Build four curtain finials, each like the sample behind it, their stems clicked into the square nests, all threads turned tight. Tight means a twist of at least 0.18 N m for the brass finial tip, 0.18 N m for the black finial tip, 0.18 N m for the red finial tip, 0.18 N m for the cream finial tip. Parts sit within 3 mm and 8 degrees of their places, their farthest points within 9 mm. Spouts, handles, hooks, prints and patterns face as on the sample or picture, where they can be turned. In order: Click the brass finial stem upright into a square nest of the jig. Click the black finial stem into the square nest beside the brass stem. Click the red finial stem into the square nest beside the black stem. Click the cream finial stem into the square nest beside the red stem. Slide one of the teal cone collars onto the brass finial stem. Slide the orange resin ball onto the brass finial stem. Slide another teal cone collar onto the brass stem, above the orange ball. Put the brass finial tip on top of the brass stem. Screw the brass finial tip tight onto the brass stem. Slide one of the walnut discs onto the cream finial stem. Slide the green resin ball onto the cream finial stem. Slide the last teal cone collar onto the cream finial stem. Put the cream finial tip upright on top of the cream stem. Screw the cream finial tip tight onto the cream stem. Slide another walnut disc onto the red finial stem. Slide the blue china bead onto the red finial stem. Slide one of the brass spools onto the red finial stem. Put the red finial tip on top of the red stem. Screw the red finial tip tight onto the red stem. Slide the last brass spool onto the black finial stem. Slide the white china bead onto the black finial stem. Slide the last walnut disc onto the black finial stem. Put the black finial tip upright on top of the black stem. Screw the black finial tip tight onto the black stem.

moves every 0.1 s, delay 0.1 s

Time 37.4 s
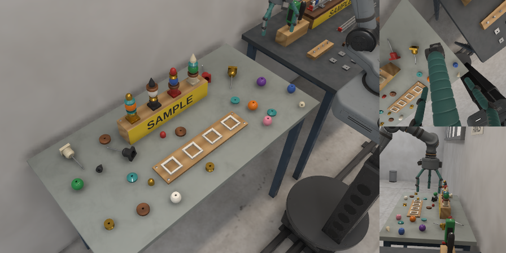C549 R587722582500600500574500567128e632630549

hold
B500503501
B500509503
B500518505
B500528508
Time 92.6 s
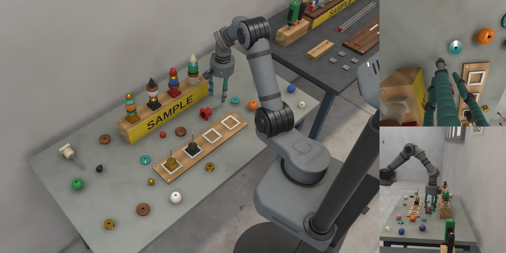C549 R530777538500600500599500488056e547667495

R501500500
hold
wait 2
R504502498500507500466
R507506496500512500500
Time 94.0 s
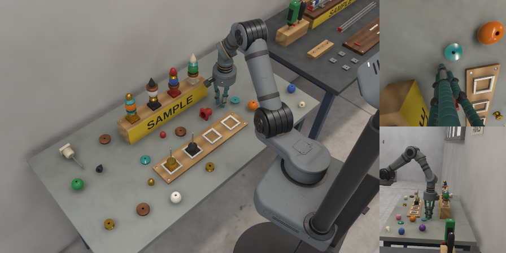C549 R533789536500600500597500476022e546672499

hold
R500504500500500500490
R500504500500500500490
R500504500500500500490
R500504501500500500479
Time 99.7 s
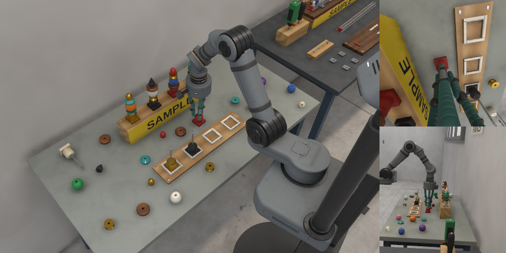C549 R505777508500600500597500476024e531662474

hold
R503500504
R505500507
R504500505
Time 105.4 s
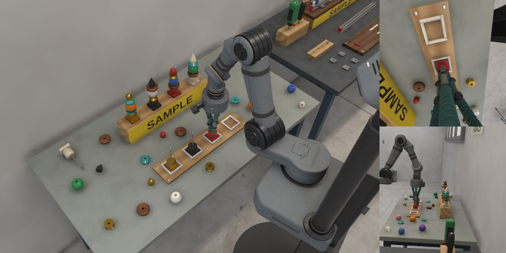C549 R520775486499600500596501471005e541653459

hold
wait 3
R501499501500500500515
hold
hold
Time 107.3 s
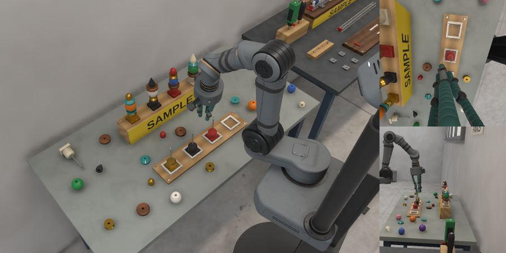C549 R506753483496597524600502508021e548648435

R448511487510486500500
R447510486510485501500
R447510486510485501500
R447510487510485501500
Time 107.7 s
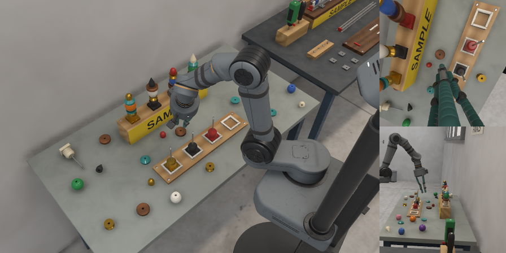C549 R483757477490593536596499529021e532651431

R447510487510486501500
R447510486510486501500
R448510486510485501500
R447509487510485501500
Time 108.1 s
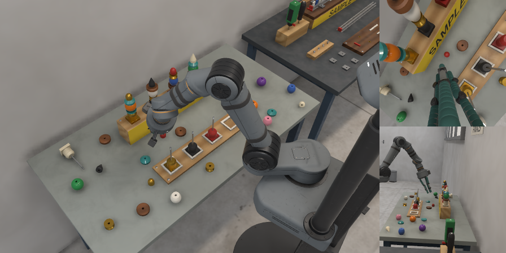C549 R460762471481587546587493549021e516658425

R447509487510485500500
R446510487510485500500
R446510487510485501500
R447509486510485501500
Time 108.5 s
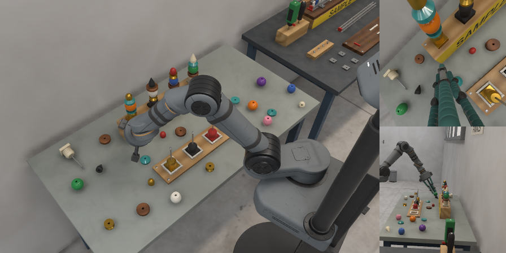C549 R437766465471579553575484565021e502668420

R447509487510485501500
R446509487510485501500
R447509487509485501500
R447509487509485501500
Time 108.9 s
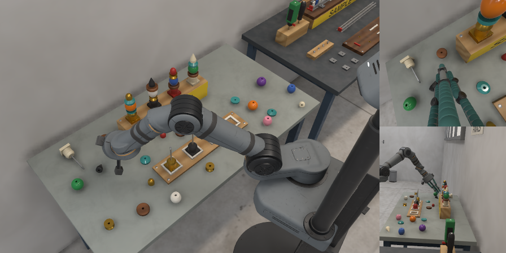C549 R414770458459572556559474576021e492682415

R446509487510485501500
R447509487510485501500
R450509488509486501500
R463506492507489501500
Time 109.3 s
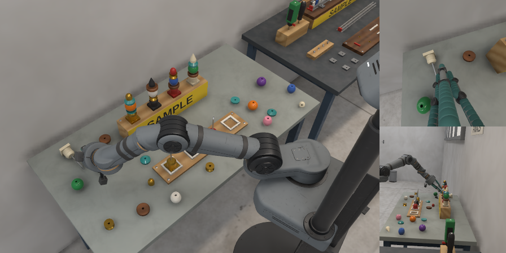C549 R392775452447564556543463583021e483700412

R482503497
hold
hold
hold
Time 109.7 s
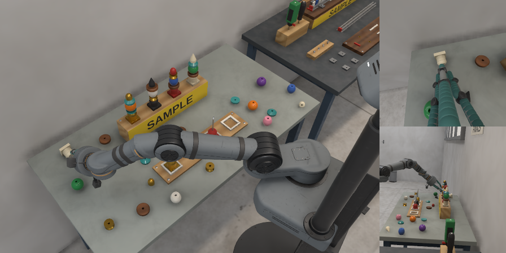C549 R388775451444562555539461583021e482704412

hold
hold
hold
R496504505
R492509510500501500500
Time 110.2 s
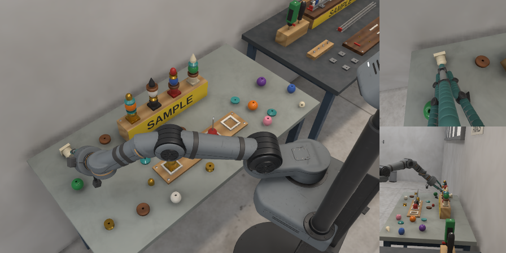C549 R388775451444562555539461583021e482704412

R492515511
R494518507
R495518505
R495517504
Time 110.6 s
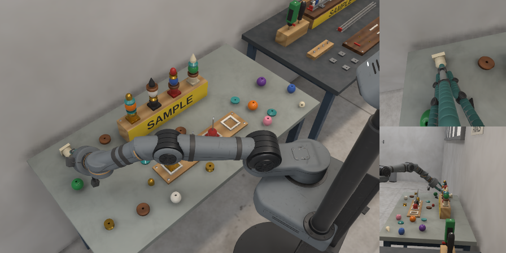C549 R384782455445562556540461583021e480717415

R497513503
R498508501
R499503499
hold
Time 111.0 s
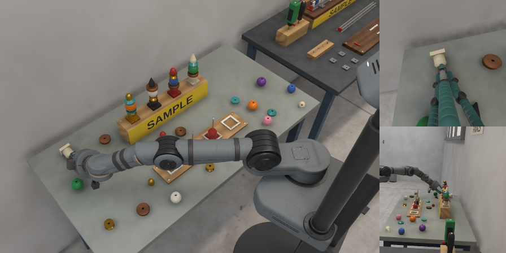C549 R383786456445562556540461583021e480723415

hold
R500504500500500500490
R500505500500500500490
R499505499499500500493
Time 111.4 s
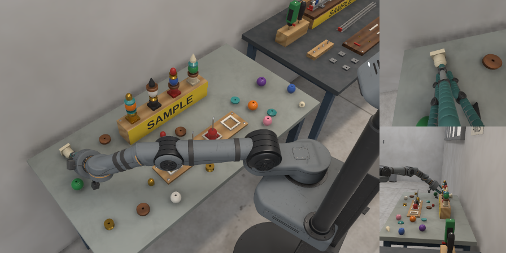C549 R384787457444561556540460583017e480723415

hold
hold
hold
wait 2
R500503500500499499487
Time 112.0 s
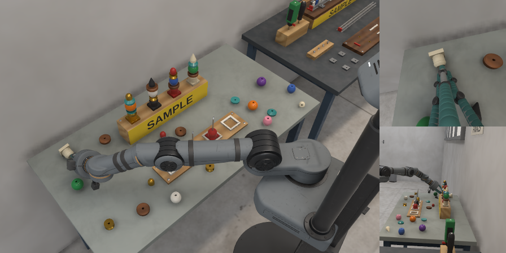C549 R383787456444561556540461583013e480724415

hold
hold
hold
hold
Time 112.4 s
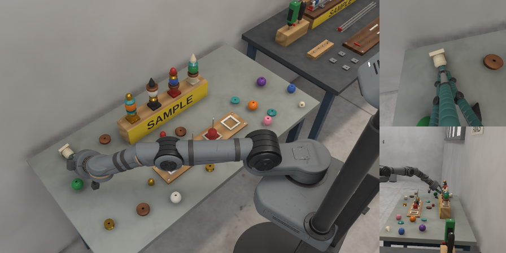C549 R383787456444561556540461583009e480723415

hold
hold
hold
R505501496498501498500
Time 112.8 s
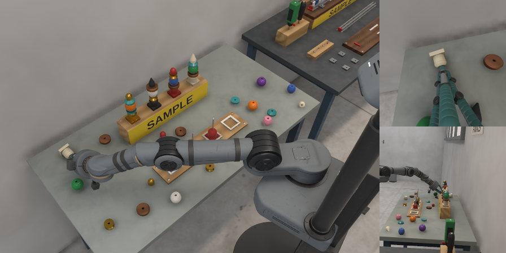C549 R383787456444561556539461583008e480723415

R512494489496501495500
R516486485494500493500
R515479486494500494500
R511476491494500494500
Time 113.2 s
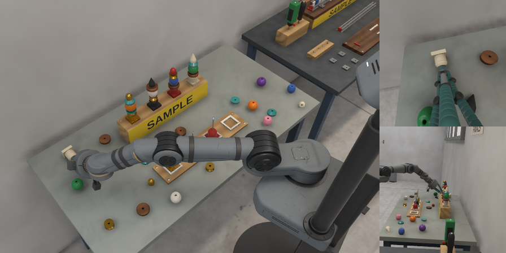C549 R387783452448568552537463585008e481709414

R508477494494500494500
R505479495494501494500
R504482495494500494500
R504486495494500494500
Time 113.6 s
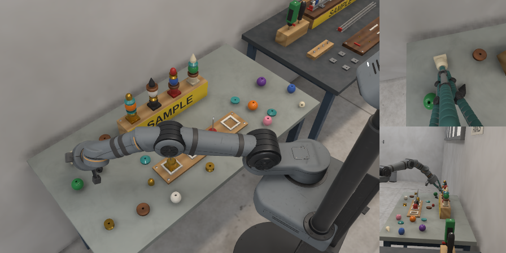C549 R391774449455577546534468588008e482705416

R505490495495500495500
R505494495496500497500
R502497497
R500498499500500500500
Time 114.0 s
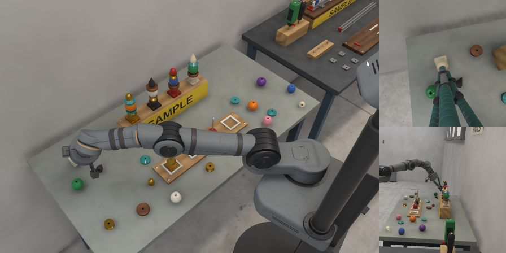C549 R393771446461583539532472591007e481707417

hold
R500499501
R500499501500500500510
R500499501500500500504
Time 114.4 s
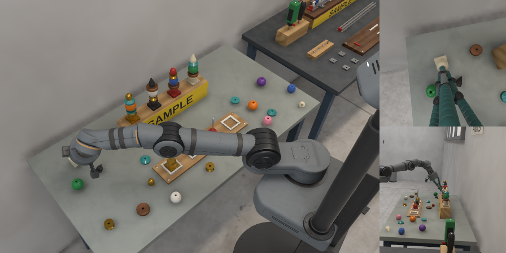C549 R393771446461583539532472591007e481708417

hold
hold
R498507500
R497517502
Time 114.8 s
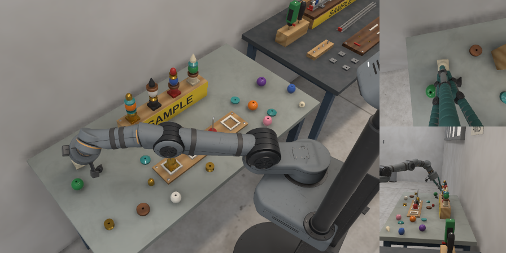C549 R393770447461583539532472591012e481710418

R498519503
R498510502
Re501500500
R500500500
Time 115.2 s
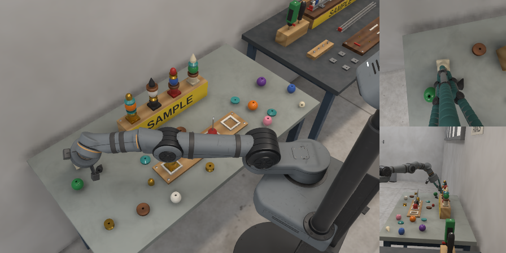C549 R392776448461583539532472591012e480715418

hold
hold
hold
hold
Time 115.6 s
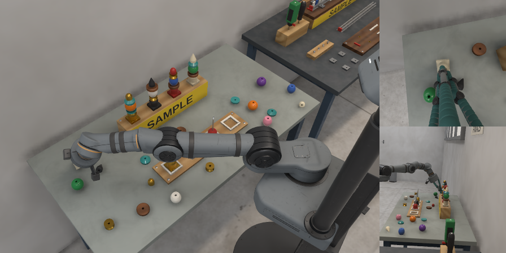C549 R392776448461583539532472591012e480714418

R500499500500500500488e501494500
Re501494500
hold
hold
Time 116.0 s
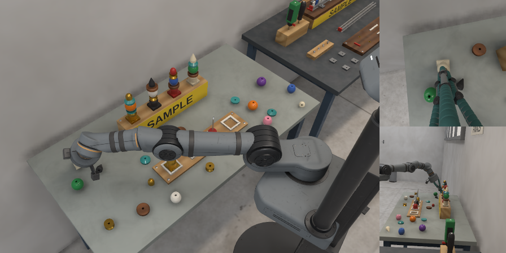C549 R392776447461583539532472591006e480713418

hold
hold
R500499500
R501487500e499499502
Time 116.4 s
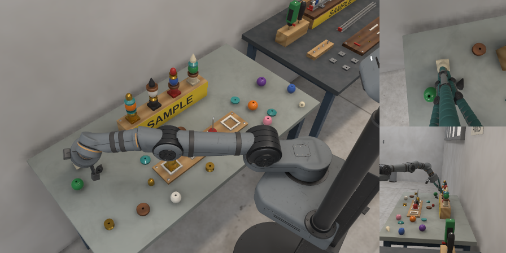C549 R392776447461583539532472591005e480713418

R504474499499500499500e503486505
R511472498e508463511
R519478496499500499500e514454513
R523484496498500499500e516460512
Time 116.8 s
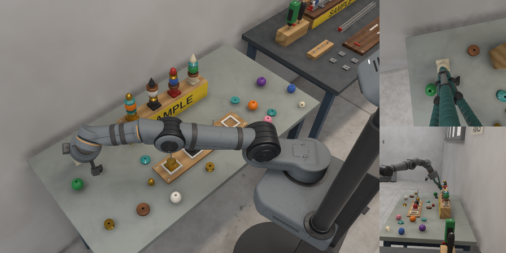C549 R397767446462584539532472591005e484701422

R523484496498500498500e517464508
R530480493498500498500
R539474491497501497500
R544470491497501497500
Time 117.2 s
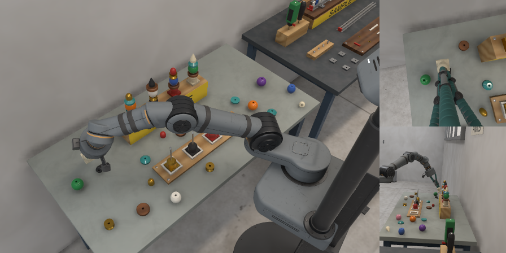C549 R410758444464586536531475592005e494683425

R545470492497501496500
R544471491497501496500
R544472492497501496500
R546473495497501496500
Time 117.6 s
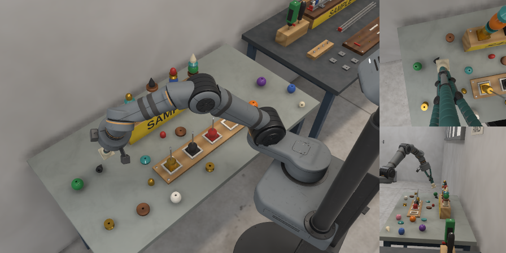C549 R429745440468589532531478593005e509666429

R547475499497501496500
R547477504497500496500
R548479507496500496500
R548482511496501496500
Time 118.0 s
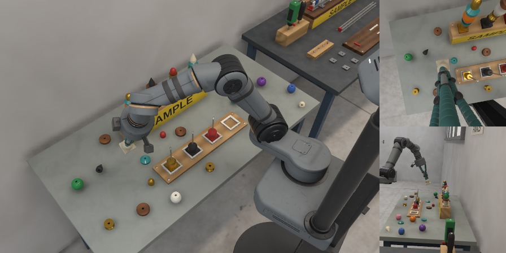C549 R450735441472592528530481594005e527655435

R548484516497501496500
R547487520497501496500
R546490523497501496500
R545493527497501496500
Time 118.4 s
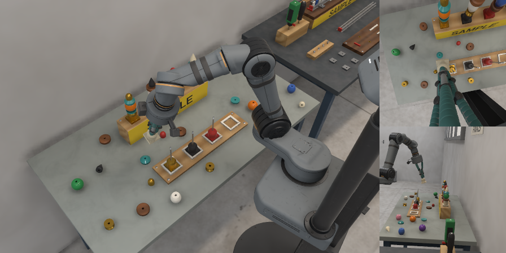C549 R471730450476594523530484594005e545649443

R543496530497500496500
R541498532497500496500
R541499532497501496500
R540499533497501497500
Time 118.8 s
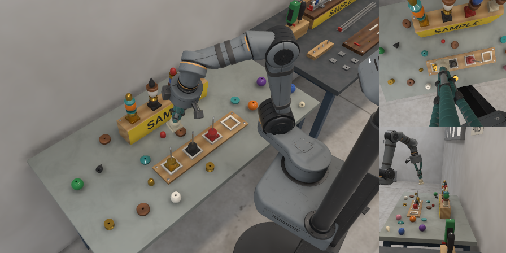C549 R490729464481596519530487595005e561646451

R540499533497500497500
R541499533498500497500
R540499533498501497500
R540500533498501496500
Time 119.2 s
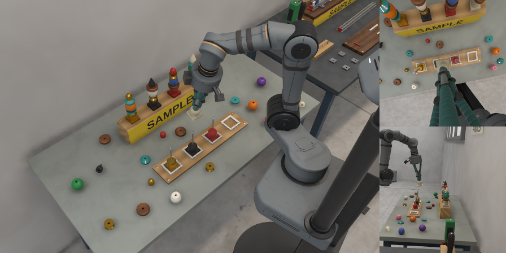C549 R507729478485598515529490595005e575646455

R540501533497500496500
R540506533497500497500
R540511532497501497500e516501510
R537519530497501496500
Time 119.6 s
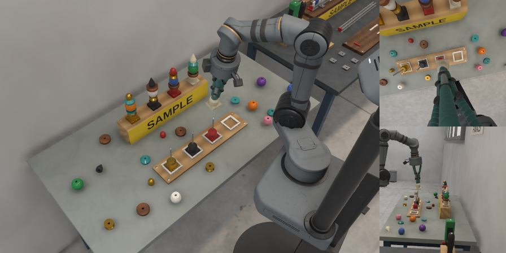C549 R523731491489599510529493595005e582646458

R533527527497500496500
R527535522497500496500
R523542517497501496500
R516546512497501496500
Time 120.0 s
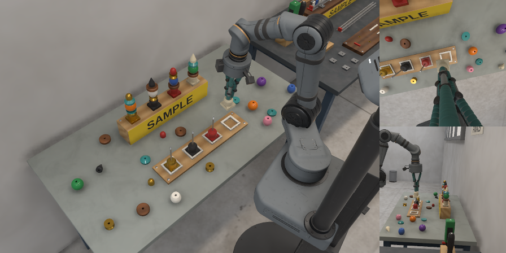C549 R537747503496600504530497595005e581647466

R510548508498500497500
R505545504498500497500
R502539500498501498500
R500523499
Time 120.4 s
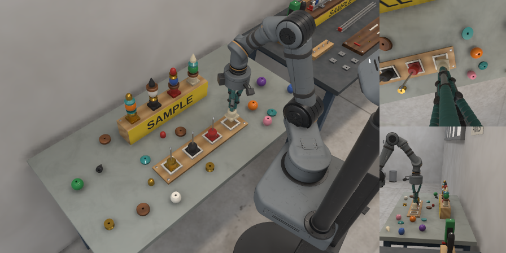C549 R540767505500600500530500595005e571652477

hold
hold
hold
R500500500
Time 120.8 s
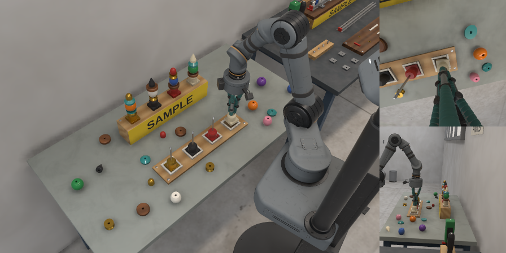C549 R540769505500600500531500595005e570652478

hold
hold
hold
R500500500500497501500
R500501499499492504500
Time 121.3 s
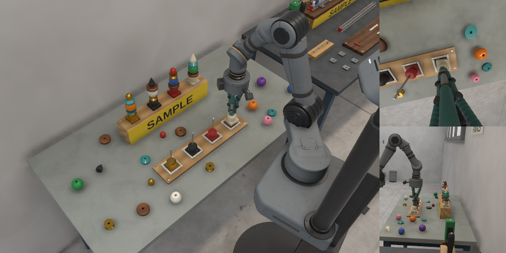C549 R540769505500600500530500595005e570652478

R501503499499490505500
R501504500
R500505499
R499505499
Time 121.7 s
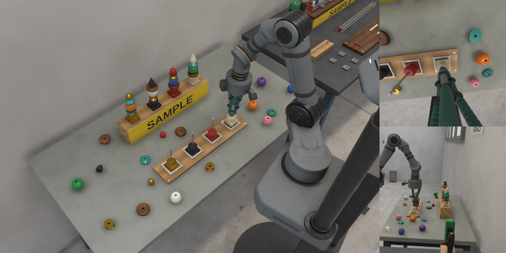C549 R541771505495600499520502598005e572653479

R500505500
R501504500
R501504500
R500505500
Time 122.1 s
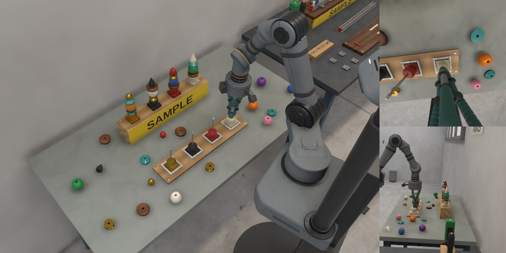C549 R540773504495600499520502598005e571654480

R500507500
R500509500
R500511500
R500513500
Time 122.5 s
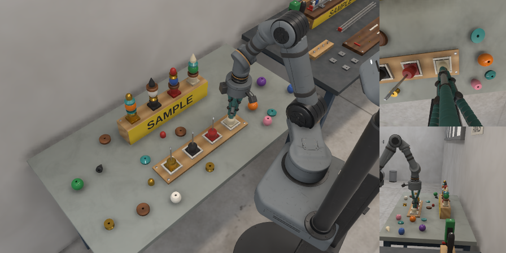C549 R541774504495600499521502598005e570654481

R500515500
R500516500
R499500501
R500500501
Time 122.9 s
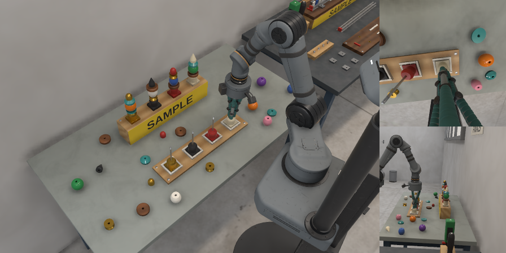C549 R541775504496600499520502598005e569654481

hold
hold
hold
hold
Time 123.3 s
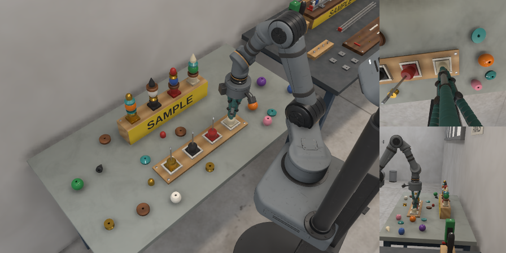C549 R540775504496600499520502598005e569654481

R500499500
R500498500
hold
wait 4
R500499500500500501540
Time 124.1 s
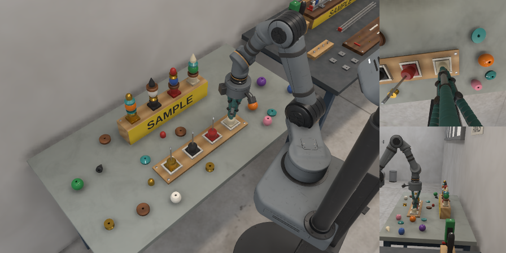C549 R540775504496600499520502598005e569654481

R500499500500500501540
R500499500500500501540
R500500500500500500540
R500501500500500500540
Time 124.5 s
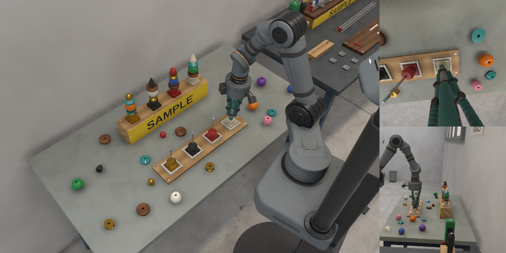C549 R540775505495600499520502598025e570654481

R501501500500500500534
hold
hold
hold
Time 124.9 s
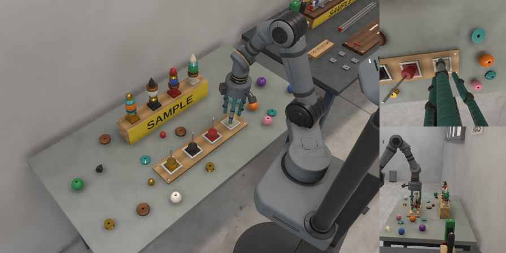C549 R541775505495600499520502598057e570654481

hold
R500491500500502500500
R500476500500507500500
R499461499499513499500
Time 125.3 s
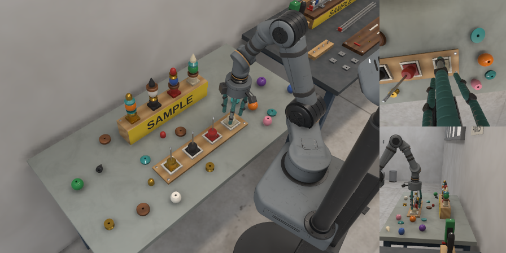C549 R541772505495600499523502597064e573652478

R500452499499516499500
R501455507500517499500
R503466521500518498500
R504482535499518498500
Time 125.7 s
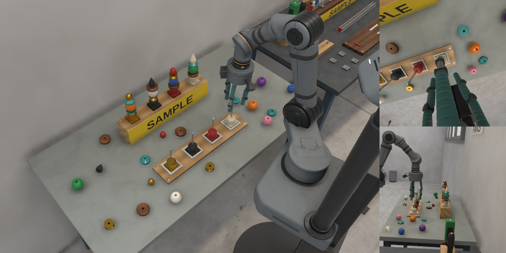C549 R541755505495600500542502591064e579648471

R505499545499518498500
R507514548499518498500
R507527545500518499500
R505536538501518499500
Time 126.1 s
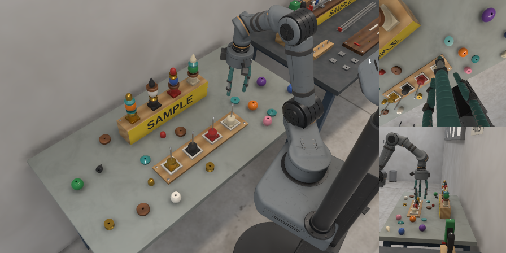C549 R543754525498600499568502573064e573654485

R504542532501518499500
R503543523501517499500
R502540512501515499500
R501528505502510500500
